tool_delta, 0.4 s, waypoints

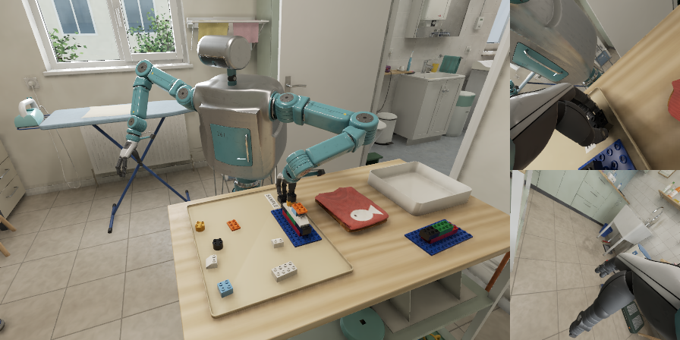R -607 608 1154, 0 100 0, -40 0 -92, 96, tips 15 -12 123, 21 106 124, 4 106 125. L 112 577 855, 0 100 0, 38 0 -93, 26, tips 14 -25 124, 22 -66 126, 4 -67 125. Base. Camera 604, -1 47 88, 100 1 0

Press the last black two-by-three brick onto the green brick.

R500500500500500500500 L518515439500500482485t504471490i499519493m500510497 B500500500
